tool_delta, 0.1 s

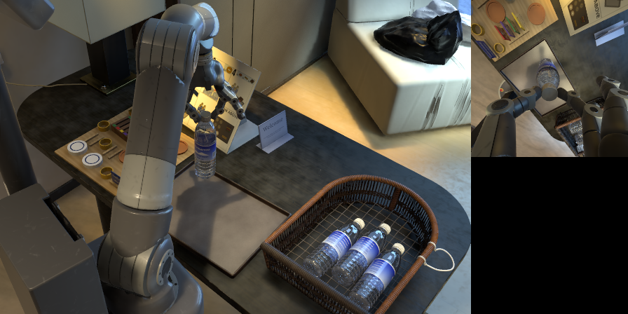R -66 882 1187, 5 100 0, 96 -4 29, 25, tips 0 -26 176, 30 95 176, 0 22 178, -30 95 176. Base. Camera 1934, 1 66 75, 100 -2 0

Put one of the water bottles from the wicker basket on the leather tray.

R529480521500501512485t500511496i500500500m500482493r500500500
